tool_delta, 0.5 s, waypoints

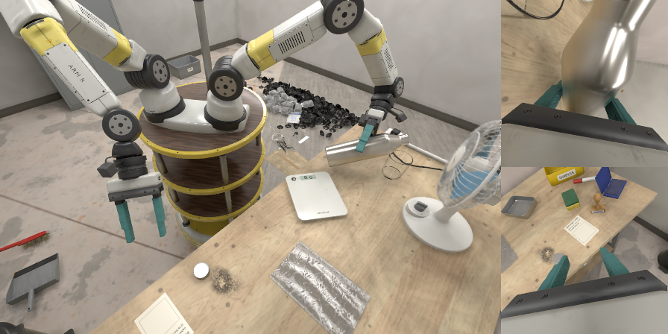R -261 513 267, 14 77 -63, -98 3 -19, 65. L 380 550 594, -45 57 -69, -37 -82 -43, 77. Camera 662, -1 72 69, 100 1 0

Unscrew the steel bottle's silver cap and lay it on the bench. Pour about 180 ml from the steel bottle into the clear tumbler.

R500500500 L497492507495492485490
